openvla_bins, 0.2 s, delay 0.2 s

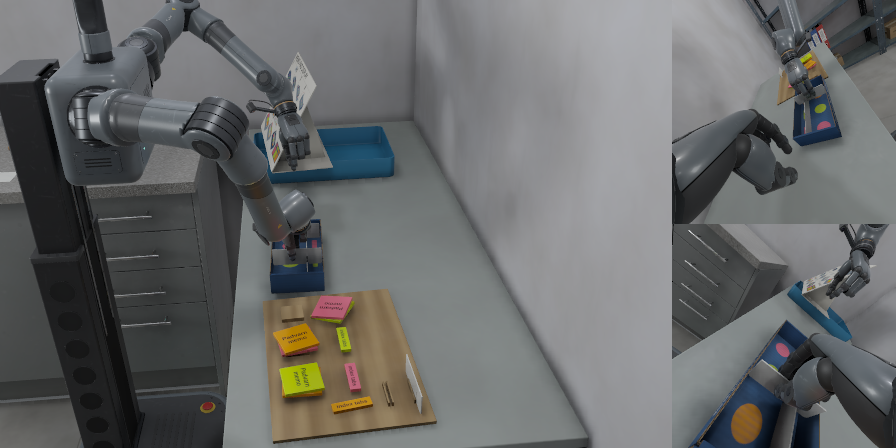R -109 73 1671, 3 83 56, -9 -55 83, 0, tips 17 39 123, 24 53 124, 6 53 124, -14 42 56. L -119 -171 1880, 7 91 41, -46 -33 82, 10, tips 17 -28 124, 25 -65 125, 6 -44 75, -13 -40 67. Base. Camera 909, -3 -88 -47

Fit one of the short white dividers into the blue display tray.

128 134 130 128 128 128 0 128 128 128 128 128 128 128 128 128 128 128 128 128 128 128 128 128 128 26 128 128 128 128 128 128 128 128 128 128 128 128 128 128 128
